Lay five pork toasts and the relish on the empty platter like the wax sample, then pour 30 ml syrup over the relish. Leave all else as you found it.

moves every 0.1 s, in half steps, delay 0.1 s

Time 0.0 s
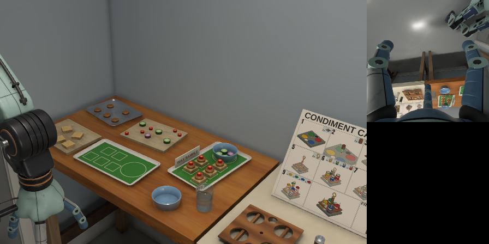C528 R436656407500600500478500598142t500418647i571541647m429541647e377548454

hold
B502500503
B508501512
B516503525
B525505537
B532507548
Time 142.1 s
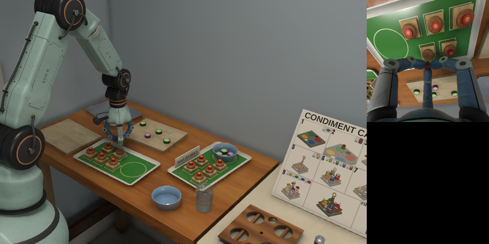C528 R448699577500600500478500598009t500486632i511507633m491505632e421568530

R500528502
R500536504
R502536504
R500530500
R500522500
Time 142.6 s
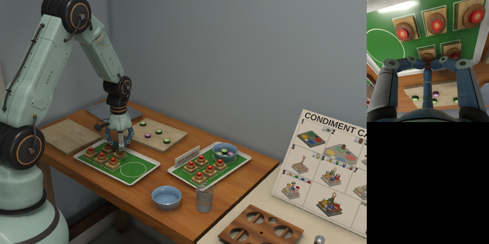C528 R448707578499600500478500598009t500486632i511507633m491505632e424572535

R500512500
hold
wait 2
Rt500502499i496497498m503498499
Rt500501500i499500500m501500500
Rt500498500i502501500m498501500
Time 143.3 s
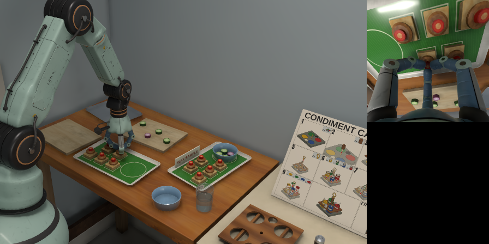C528 R448709578500600500478500598010t500486632i511507633m491505632e425573536

Rt500496499i504502499m496502499
Rt500493500i505503499m493504499
Ri505502499m493504500
Rt500498500i503501500m496503501
hold
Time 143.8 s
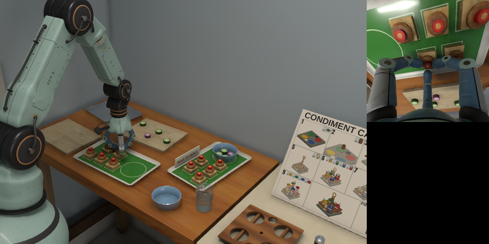C528 R448709578500600500478500598022t500479633i516510632m485508632e425573536

R500492500t500501500
R500478500
R500466500
R500462500
R500470500
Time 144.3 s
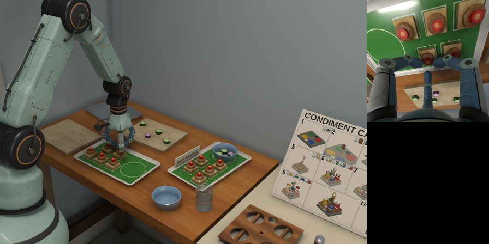C528 R448704578500600500478500598024t500480633i518510632m483510632e423570533

hold
hold
R500500500
hold
Rt500498502i502501502m498501502
Rt500485511i513508511m486508511
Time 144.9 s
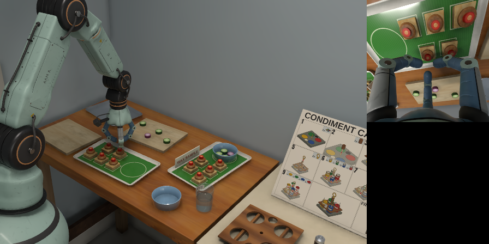C528 R448701578500600500478500598024t500480633i518510632m483510632e422569532

Rt500466516i533519517m467519517
Rt500450512i546527512m454527512
Rt500459504i540523503m460523503
Rt500472498m476514497
Rt500487497
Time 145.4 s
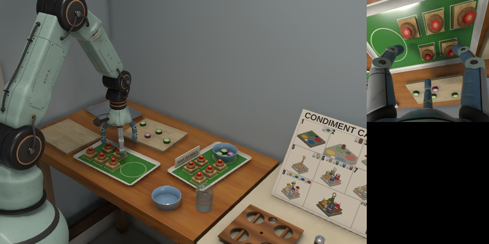C528 R448701578500600500478500598125t500431649i562536649m439535650e422569532

hold
hold
R507486489t500512500i490494500m510494500
R518474476500504498500t500513500
R535474450500510500500t500511499i491495499m509495499
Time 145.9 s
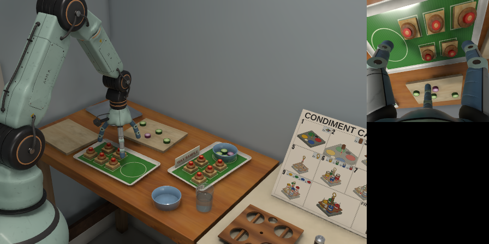C528 R448700577500600500478500598142t500421647i568539647m432539647e422569531

R549480429500514500500t500507499i492496499m508495499
R559486413500518500500t500505500i497499499m503498499
R563490409498522500500t500505501i496498500m504498500
R563496407498524500500t500496500i497498500m503498500
R565500407498524498500t500500501i491494501m509495501
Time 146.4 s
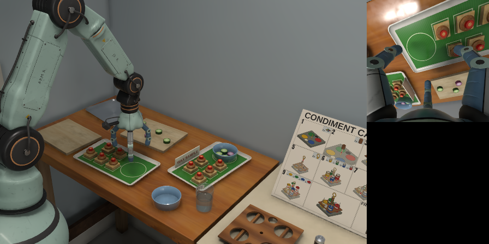C528 R462695558499600501493499600114t500436647i556533647m444532647e423564520

R565500407498526498500t500502500i499499500m501499500
R563500409498526498500i497498500m503498500
R563502407498524500500t500503499i503502499m497502499
R563504409498522500500
R563506411498520498500
